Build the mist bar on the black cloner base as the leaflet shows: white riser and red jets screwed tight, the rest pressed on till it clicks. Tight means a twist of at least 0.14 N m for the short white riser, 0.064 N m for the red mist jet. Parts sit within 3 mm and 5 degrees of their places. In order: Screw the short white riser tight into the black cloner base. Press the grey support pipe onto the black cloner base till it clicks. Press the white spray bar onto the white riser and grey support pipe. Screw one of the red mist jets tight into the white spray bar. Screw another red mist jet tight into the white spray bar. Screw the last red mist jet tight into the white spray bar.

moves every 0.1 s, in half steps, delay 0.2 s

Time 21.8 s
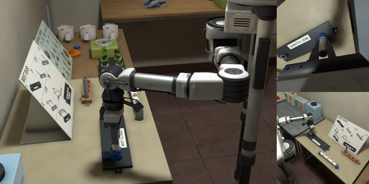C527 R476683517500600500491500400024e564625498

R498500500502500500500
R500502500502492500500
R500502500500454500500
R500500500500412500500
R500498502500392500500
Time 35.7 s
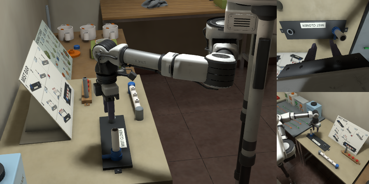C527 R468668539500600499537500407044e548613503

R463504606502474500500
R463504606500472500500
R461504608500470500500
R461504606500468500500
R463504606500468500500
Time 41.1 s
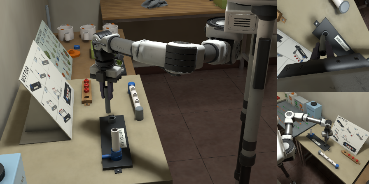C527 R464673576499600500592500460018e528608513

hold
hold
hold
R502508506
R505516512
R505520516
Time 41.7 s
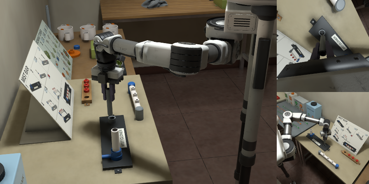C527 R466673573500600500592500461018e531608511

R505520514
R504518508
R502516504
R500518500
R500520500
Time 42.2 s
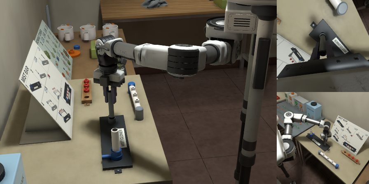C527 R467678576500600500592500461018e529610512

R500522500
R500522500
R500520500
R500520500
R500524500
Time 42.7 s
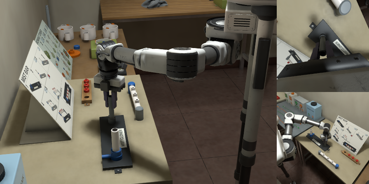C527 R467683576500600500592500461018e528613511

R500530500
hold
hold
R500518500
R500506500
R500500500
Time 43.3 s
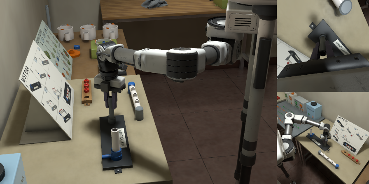C527 R467684576499600499592500461018e528613512

R500496500
hold
hold
hold
R500492500
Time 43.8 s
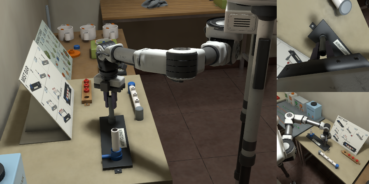C527 R467683576500600500592500461018e528612512

R500484500
R500474500
R500474500
R500496500
R500520500
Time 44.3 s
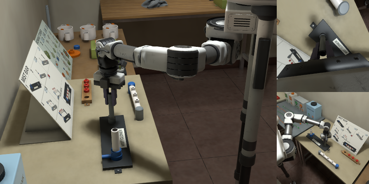C527 R467679576500600500592500461018e529610512

R500528500
R500526500
R500524500
R502524500
R500530500
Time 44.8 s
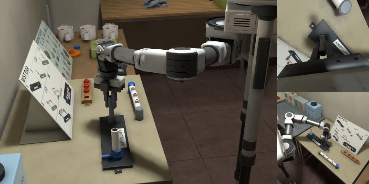C527 R467684576500600500592500461018e528613512

R500536500
R500538500
hold
R496504500500500500500
hold
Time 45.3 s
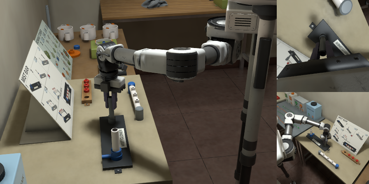C527 R467684576499600499592500461018e528613512

hold
hold
hold
R498502500
R500500500
hold
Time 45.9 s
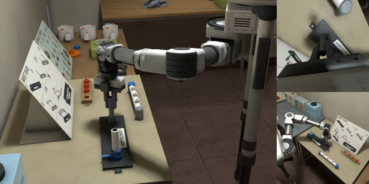C527 R467684576499600499592500461018e528612512

R500498500
hold
R500496500
hold
hold
R500496500500500500510
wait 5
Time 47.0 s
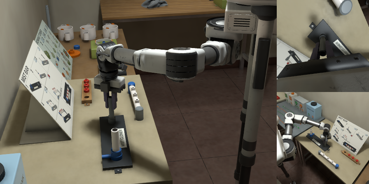C527 R467684576499600499592500461024e528612512

hold
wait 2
R500484500500496500521
R500466500500492500500
R500446498500490500500
R500436502500488500500
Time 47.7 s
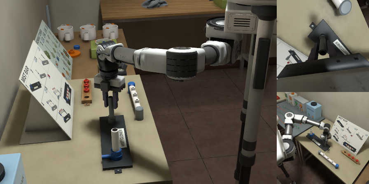C527 R467681576499600499593500463029e529610512

R503446514500486500500
R510468534500484500500
R519496561502482500500
R528516585502482498500
R533526595500480498500
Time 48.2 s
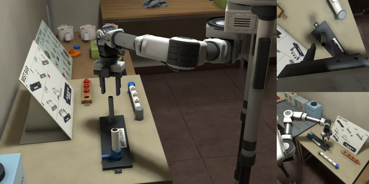C527 R468669579499600499596501473049e529604514

R533528598500478500500
R533528598500478500500
R533528598500480500500
R533528598502480500500
R533528598502478500500
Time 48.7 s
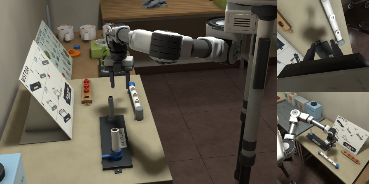C527 R476675604500600499600500492049e515602525

R533526596502478500500
R529526593500480500500
R522520571500484500500
R516512547502490500500
R507504522502496500500
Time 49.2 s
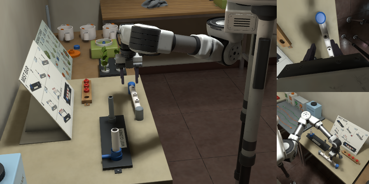C527 R484683630500600500599500511049e500603544

R502502506
hold
hold
hold
R498514502
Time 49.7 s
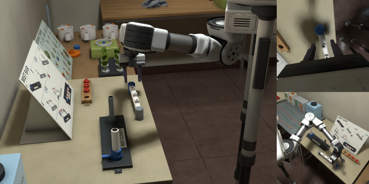C527 R486684637500600500599500515049e496604550

R496532504500498500500
R496550502
R498558502
R500554502
R502540500
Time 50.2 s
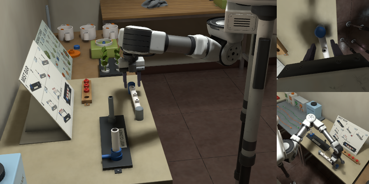C527 R485694637500600500599500516049e494608551

R502522498
hold
R500500500
R498498500500500500465
hold
R500500500
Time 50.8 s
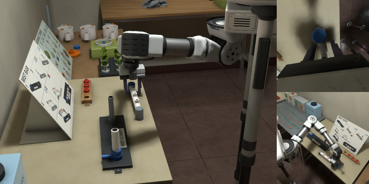C527 R485699637500600500599500516049e493611552

hold
hold
hold
hold
hold
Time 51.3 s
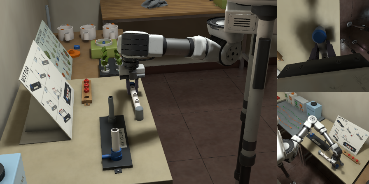C527 R485699637500600500599500516024e493611552

R500482500
R500462498500498500500
R497448484500488500500
R496442466500472500500
R493442440498448498500
R492446416498428498500e552488421
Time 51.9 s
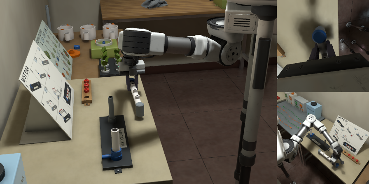C527 R485693636500600501598500520024e495608550

R489446402498416500500e565494407
R489446400500414500500e572498412
R489446400498416498500e574496420
R489448400498416498500e577486432
R489448400498414498500e577496436
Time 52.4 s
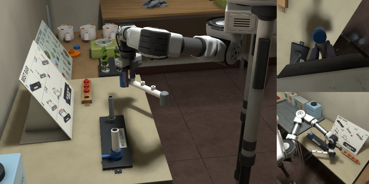C527 R483676612499600501560500580024e515603525

R489448400498414500500e577500444
R489456396498414500500
R487464395500414498500e580482462
R487478391500412498500e570512460
R486492389498412498500e566520463
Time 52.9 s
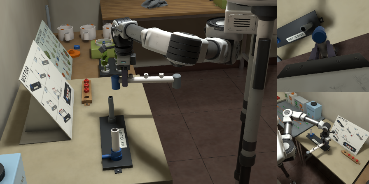C527 R480664587499600500492500600024e532601513

R488502386498414498500
R488506388500416500500
R488506388500416500500
R488508386500414498500
R488508388500416498500
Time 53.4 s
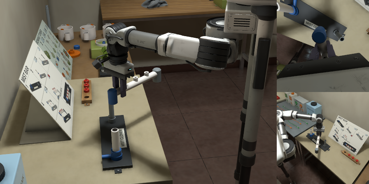C527 R477662554499600500417499556024e554601504

R489506394498420500500
R492504416498438500500
R495502444500458500500
R497502474500480500500
hold
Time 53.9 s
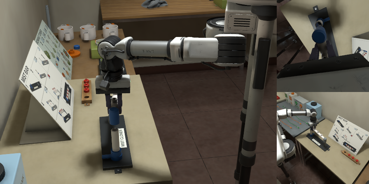C527 R475664529500600500400500494024e561599503

hold
hold
hold
R500508500
R500516502502502500500
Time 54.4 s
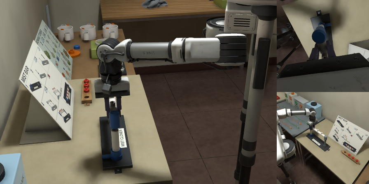C527 R474664526500600499401500485024e561599503

R500520502
R500518500
R500516500
R500518500
R502522500
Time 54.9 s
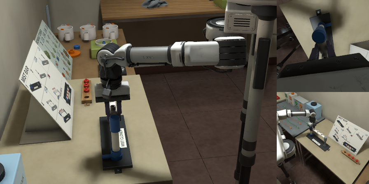C527 R474668526500600500401500486024e561601503

R502520500
R502518500
R502522500
R502526500
R502530500
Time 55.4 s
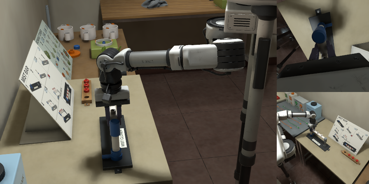C527 R474672526501600500401501486024e560603502

R502532500
hold
hold
R502518500
R502506500
R500500500
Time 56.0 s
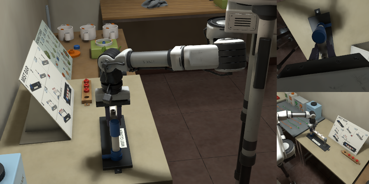C527 R474672526499600500401499486024e560603502

R500496500
hold
hold
R502496500500500498510
R502496500500500500509
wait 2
R500496500
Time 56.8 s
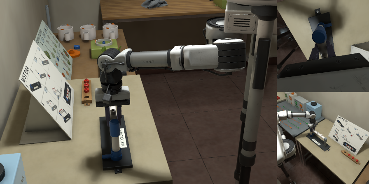C527 R474672526499600500401499486024e561603502

hold
hold
hold
hold
hold
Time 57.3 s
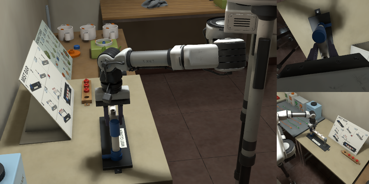C527 R474672526500600500401500486033e560603502

hold
R500482500500500500507
R500462500
R500444500
R498436506e498494498
R489450529e482504497
R481474553
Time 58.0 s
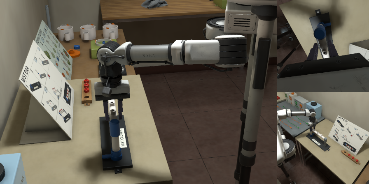C527 R474665526500600500401499486033e561599503

R472492579500500498500
R465496598
R463498604e423506522
R463500604e419526520
R463502604e419518528
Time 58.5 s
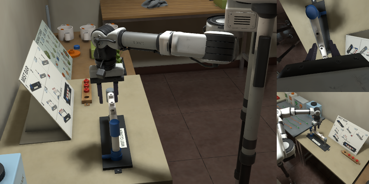C527 R468657542500600500401500486040e550597506

R463502604e422500538
R463502604e422494546
R463504604e422496550
R465514604e425502554
R465524602e425508558
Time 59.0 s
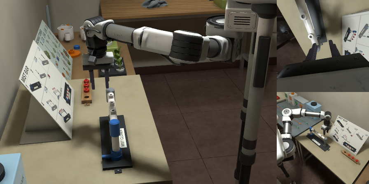C527 R457658573500600500401500486040e525600517

R465534598e429516560
R467542596
R469548594
R466548592
R466550592
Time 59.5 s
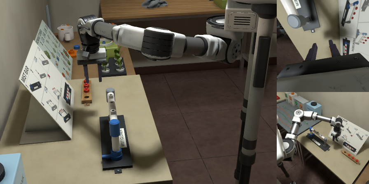C527 R449665597500600500401500486040e509603531

R468552592e448522577
R468550592e452520582
R466550592
R466550592
R470548586
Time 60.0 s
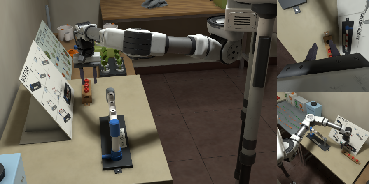C527 R440678622501600500401501486040e494609551

R477536567
R484524543500502502500
R491510520
hold
hold
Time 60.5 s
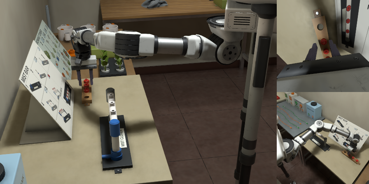C527 R433689641500600500401500486040e486617570

hold
hold
R500516502
R500534504
R500542504
R500538502
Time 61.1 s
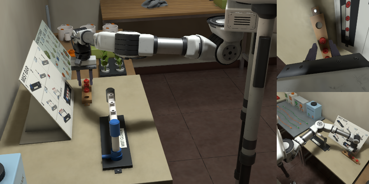C527 R432690642500600500401500487040e486618571

R500524500
hold
hold
R500500500500500500481
hold
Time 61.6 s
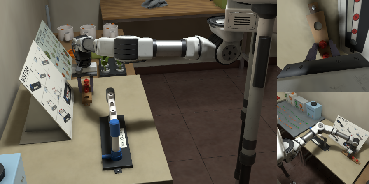C527 R432698643500600500401500487040e485622572

hold
hold
hold
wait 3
R500480498500496500500
R502460494500494500500
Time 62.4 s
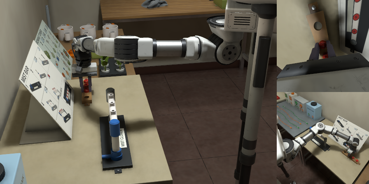C527 R432698643500600500401500487024e485622572

R511444469500494500500
R521440443500494500500
R526436421500492498500
R530438412500492498500
R532438410500492498500
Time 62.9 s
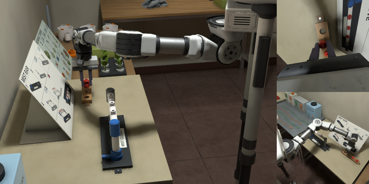C527 R436684632500600500402500481024e490612561

R534438408500492498500
R534438408500490498500e552464421
R532438408500490500500e554468427
R532440408500490500500
R531442406498490498500
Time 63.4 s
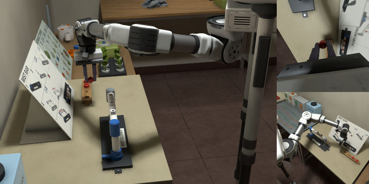C527 R444669610500600500404500473024e500603543

R533448404498488498500
R533460400500486498500
R535474396500482500500
R537484394500482500500
R539492394500480500500e579500446
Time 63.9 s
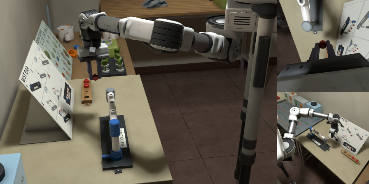C527 R454656581500600500408500461024e522594522

R537498392500480498500
R537502392500478498500
R537502392500478500500
R539500394500478500500
R535500398500480500500
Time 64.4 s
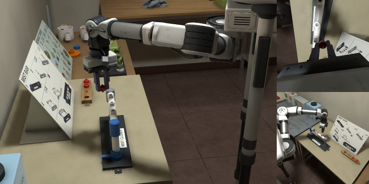C527 R464655552500600500417500444024e544594510

R526500421498484498500
R519500447498490498500
R509500474
R502500492500498500500
R500500500
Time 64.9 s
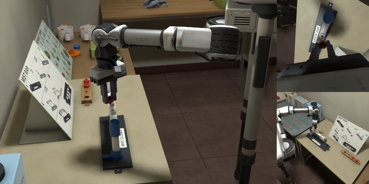C527 R471655534500600500425500434024e556594506

R500500500
hold
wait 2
R504506496500488500500e506506496
R508512492500478500500
R511514489500474500500
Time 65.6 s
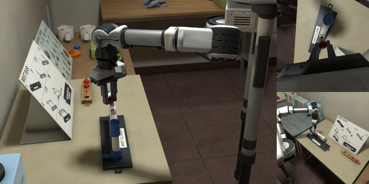C527 R471655534500600500427500431024e557594505

R510514492500476500500
R506514496500484500500
R502512498
R500510498
R500510500
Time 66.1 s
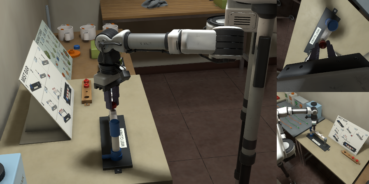C527 R473659532500600500440500420024e559595505

R500508500
R500506500500508500500
R500504500500546500500
R500502500500588500500
R500502500500608500500
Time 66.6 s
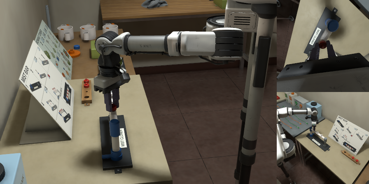C527 R473660532500600500430500429024e558596504

R500502500500612502500
R502502500500614502500e499540488
R500502500500614500500
R500502500500614500500
R500502500502612500500
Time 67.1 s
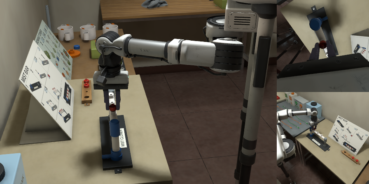C527 R473660532500600499403500523024e558605502

R500502500502612502500
R500502500500612502500
R500502500500614502500
R500502500500614500500
R500502500500612500500
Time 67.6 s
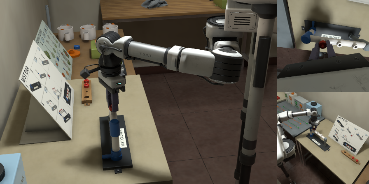C527 R474661532500600500470500596024e557612500

R500502500502612500500
R498502500500614500500
R498502500500614500500
R498502500502612500500
R500502500502612500500e502494500
